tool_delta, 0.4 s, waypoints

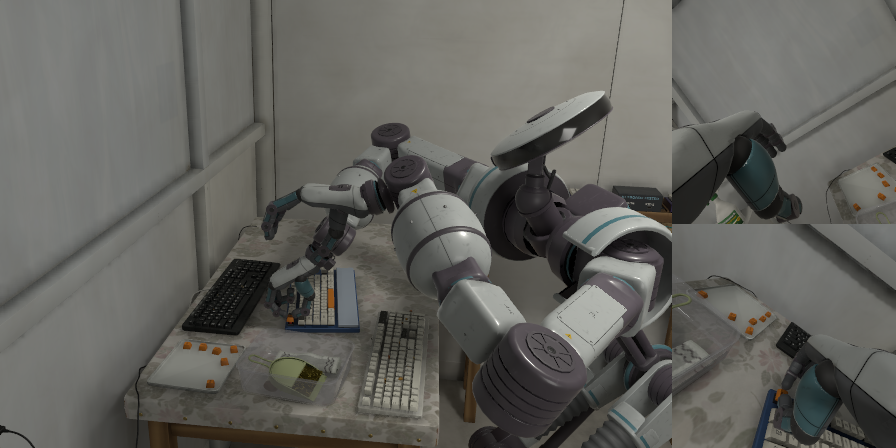R -113 835 1585, 1 100 0, -99 1 10, 2, tips 24 40 134, 27 69 136, 9 55 79. L -74 489 1233, -52 85 5, 85 52 -9, 77, tips 21 -9 153, 30 -107 154, 6 -107 154. Base. Camera 873, 0 34 94, 100 -1 0

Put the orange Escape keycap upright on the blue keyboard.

R500500506500500500498t501505498i501495497m500500500 L500500500500500500501t500500500i500500500m500500500 B500500500
